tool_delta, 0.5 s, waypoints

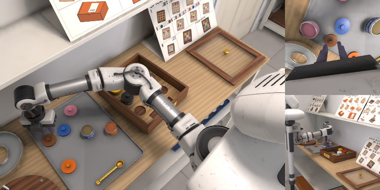R -366 892 454, 0 100 -2, 100 0 3, 32. Base. Camera 967, 1 82 58, 100 -1 0

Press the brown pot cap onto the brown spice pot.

R494491504501500500500 B500500500
